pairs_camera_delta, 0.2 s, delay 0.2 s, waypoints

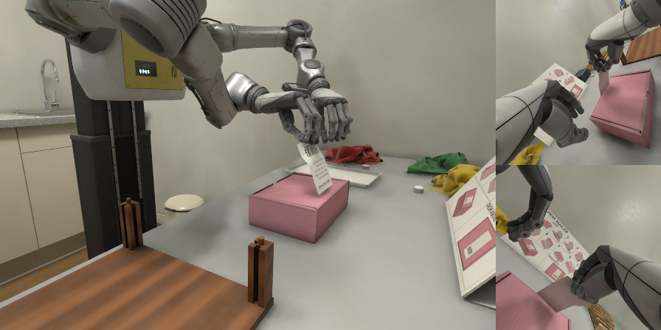R 134 -54 615, 36 89 -28, 71 -45 -54, 0, tips 18 46 133, 25 58 135, 6 57 135, -11 53 131. L 218 -76 760, 6 100 0, -27 2 96, 29, tips 15 -28 134, 24 -73 135, 6 -73 135, -11 -75 132. Base. Camera 1037, 1 -97 -24

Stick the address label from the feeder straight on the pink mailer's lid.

R: position x=-19 y=+40 z=+19 rotation rx=+0.2 ry=+0.1 rz=+0.0 thumb thumb_x=+0 thumb_y=+6 thumb_z=-2 index index_x=-1 index_y=-5 index_z=-2 middle middle_x=+0 middle_y=-3 middle_z=-2 ring ring_x=+0 ring_y=+0 ring_z=+0 | L: position x=+0 y=+0 z=+0 rotation rx=+0.0 ry=-0.2 rz=+0.0 thumb thumb_x=-1 thumb_y=+0 thumb_z=+0 index index_x=+0 index_y=+0 index_z=+0 middle middle_x=+0 middle_y=-1 middle_z=+0 ring ring_x=+0 ring_y=+0 ring_z=+0 | base forward=+0 left=+0 turn_left=+0.0
